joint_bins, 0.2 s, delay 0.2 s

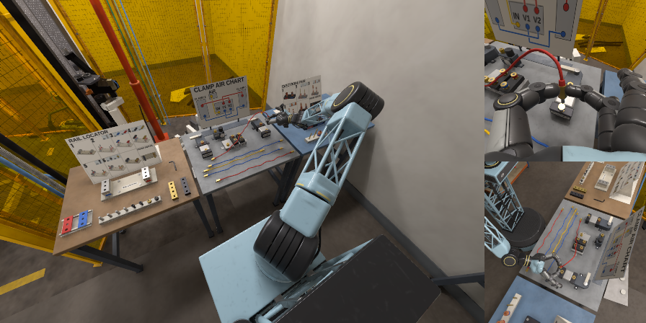R joints 66 64 28 83 75 37 -46, 812 -513 180, 88 23 -42, 26 -97 0, 7, tips 0 -21 158, 30 101 173, 0 9 160, -30 101 173. Torso joints 632. Camera 7 165 929, 56 -31 -77, -49 -87 0

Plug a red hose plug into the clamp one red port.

125 148 135 115 160 137 93 0 128 129 128 128 126 130 128 127 127 128 126 129 129
